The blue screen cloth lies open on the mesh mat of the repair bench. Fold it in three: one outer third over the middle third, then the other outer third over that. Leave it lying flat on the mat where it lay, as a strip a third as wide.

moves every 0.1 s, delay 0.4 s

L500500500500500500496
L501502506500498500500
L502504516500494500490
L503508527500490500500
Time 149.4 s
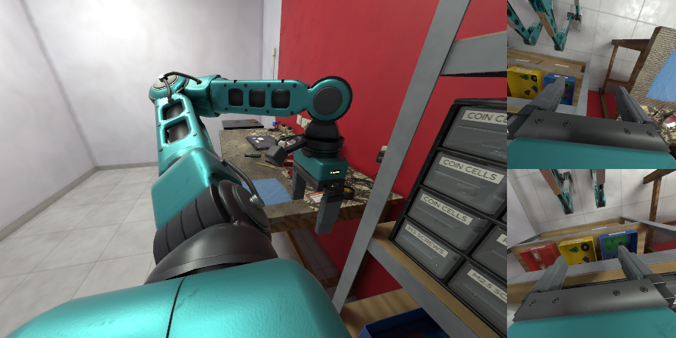C526 R574577250500600500479500598094e591528178 L529560320500600500479500598094e461507347

L505511537500488500491
L506513543500488500500
L506515545500488500492
L506516544501488500500
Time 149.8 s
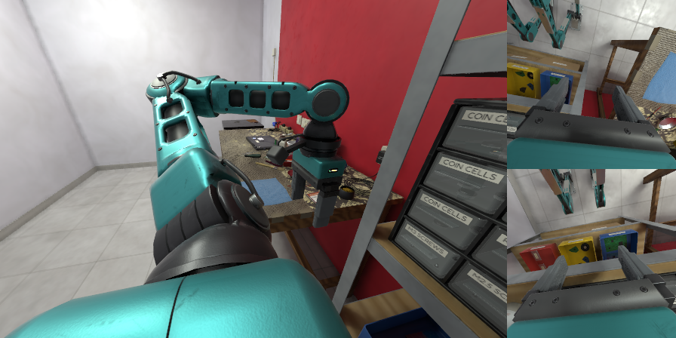C526 R574577250500600500479500598094e591528178 L530561325500600500473500596082e460507346

L506516543501487500492
L506517543500487500500
L507519543500488500491
L506520542501488500500
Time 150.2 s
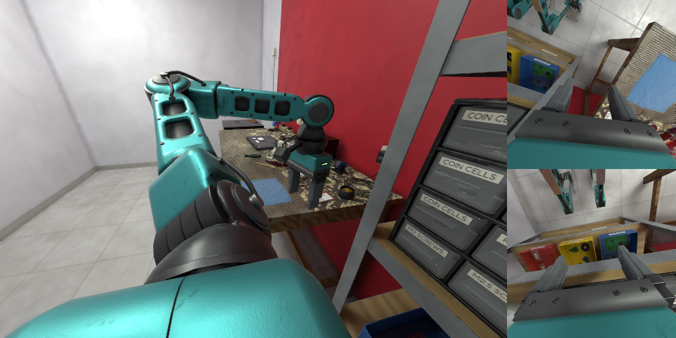C526 R574577250500600500479500598094e591528178 L533569346500600500453500588065e459507346

L506521541501488500492
L506523540501488500500
L506525539500487500497
L505524535500487499500
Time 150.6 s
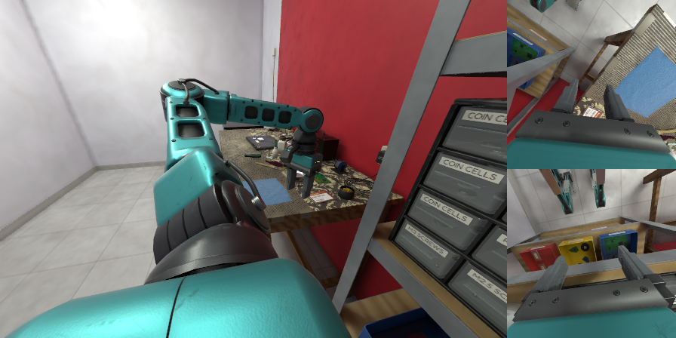C526 R574577250500600500479500598094e591528178 L535576363500600499439500579048e463510349

L505521528501488499500
L504516521501490500500
L503512515501492500500
L502508509500495500500
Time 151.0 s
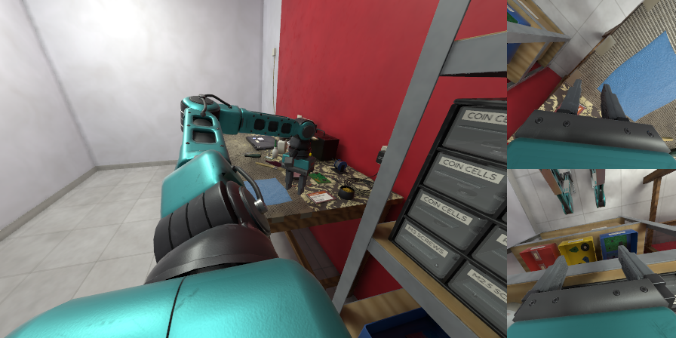C526 R574577250500600500479500598094e591528178 L537586380500600499425500566038e469517353

L501504504500498500500
L500502502
hold
hold
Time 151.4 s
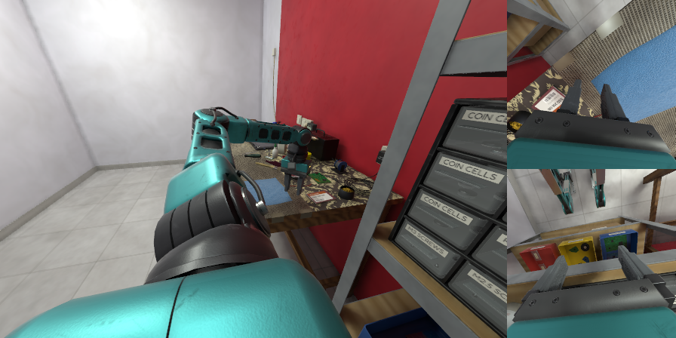C526 R574577250500600500479500598094e591528178 L539593389500600500416500555038e474524356

L500502500500499500500
L498511503
L497521506
L498522504
L499518501
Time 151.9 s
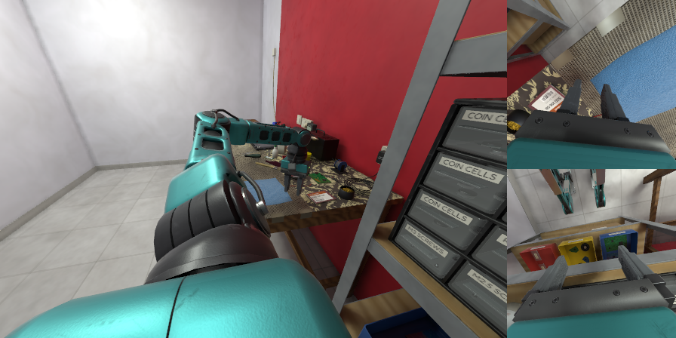C526 R574577250500600500479500598094e591528178 L539594390500600500416500554038e474526356

L500512500
L500508500
L500504500
hold
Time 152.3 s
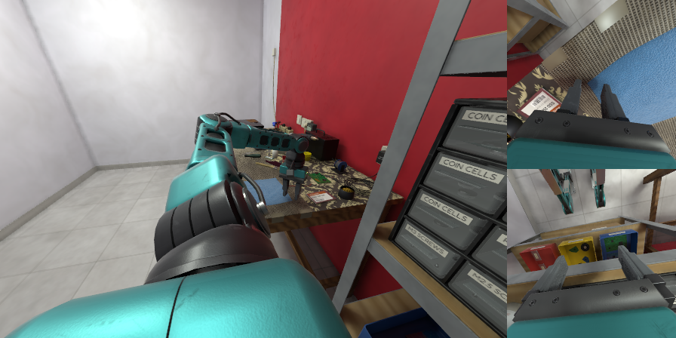C526 R574577250500600500479500598094e591528178 L538601391500600499415500553038e475528357

hold
L497504502500500500493
L495503503500500500486
L494503503
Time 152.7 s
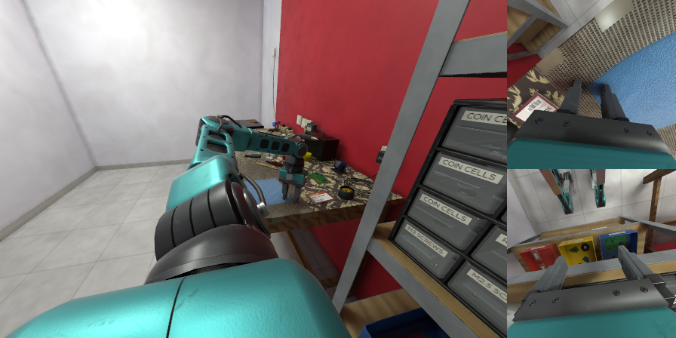C526 R574577250500600500479500598094e591528179 L538604392500600500415500553038e476529357

L496503502499501500490
L496503502499501500490
L497503502500500499493
L496503502500500500500
L497503501499500500497
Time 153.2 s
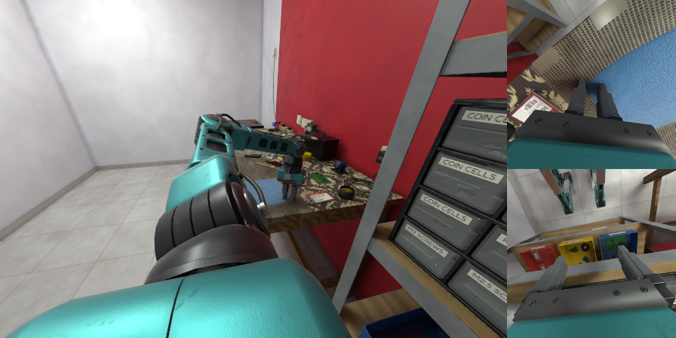C526 R574577250500600500479500598094e591528179 L536604392500600500415500553023e475528357

L497503502
L498503501500500500504
L498503501
hold
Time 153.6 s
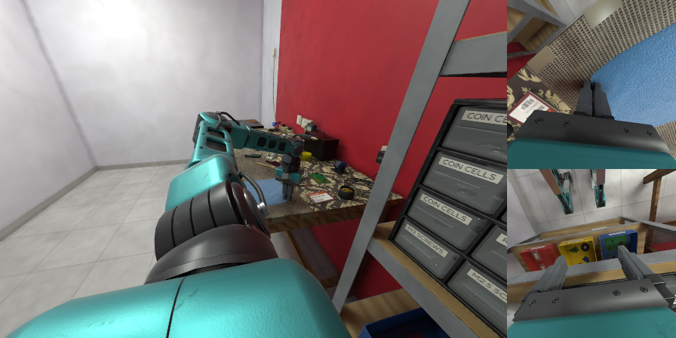C526 R574577250500600500479500598094e591528179 L535604393500600500415500553007e475527357

L499503500500500501495
hold
hold
hold
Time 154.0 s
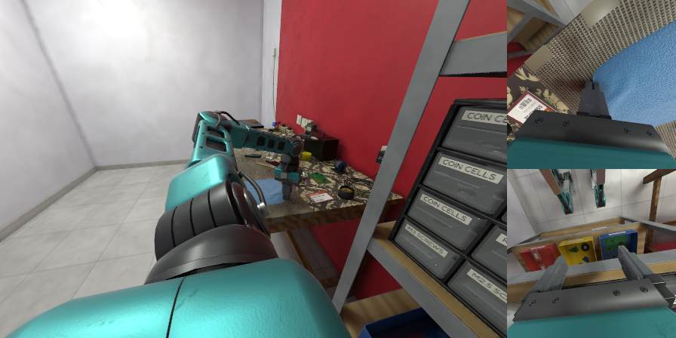C526 R574577250500600500479500598094e591528179 L534604394501600500415500553002e474526357

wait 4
L498496500
L496489502
L492484508500498499500
L487484514500495499500
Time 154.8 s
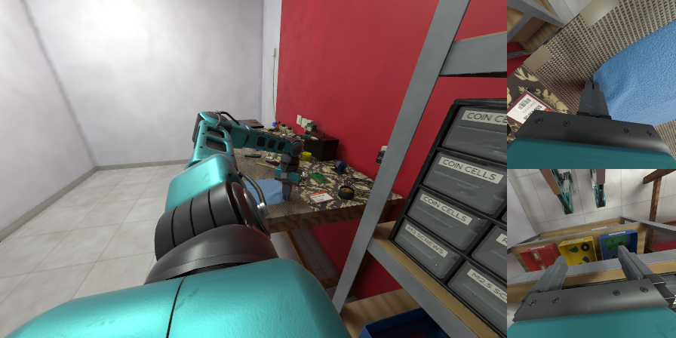C526 R574577250500600500479500598094e591528179 L534604394500600500415500553002e475526357

L482487516501492500500
L478489516501490500500
L475491516501489500500
L473494515501489500500
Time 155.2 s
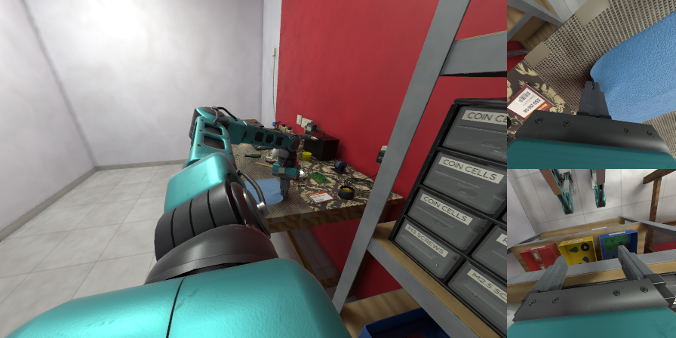C526 R574577250500600500479500598094e591528179 L531599396501600500414500551002e473524356

L472495513501489500500
L472496511501488500500
L472498507501486500500
L474499503503484499500
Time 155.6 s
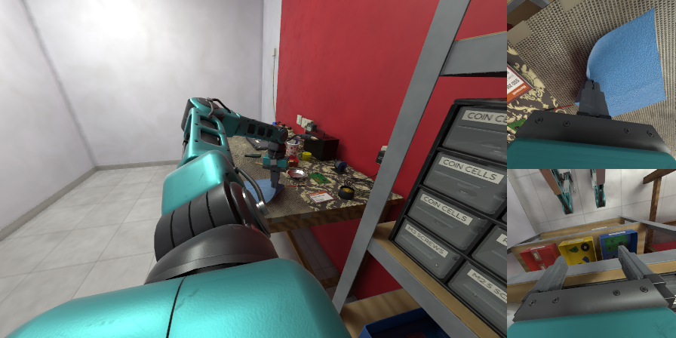C526 R574577250500600500479500598094e591528178 L521594403500600502407500538002e470518354

L479499498507485499500
L485500495511488499500
L489501493513489500500
L491501492514489500500
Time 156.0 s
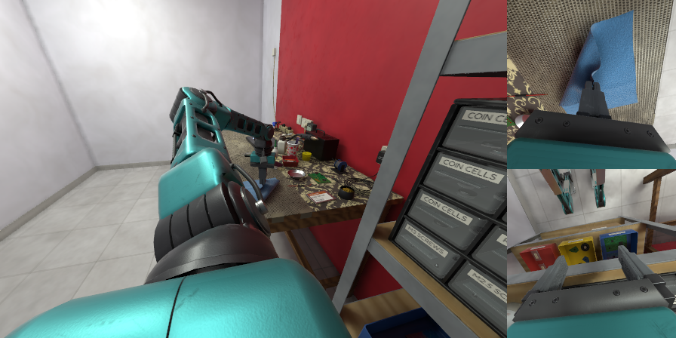C526 R574577250500600500479500598094e591528178 L509593407501600504402500518002e467513351

L493500492514490500500
L495501491513489501500
L499502488509487501500
L503503484505486500500
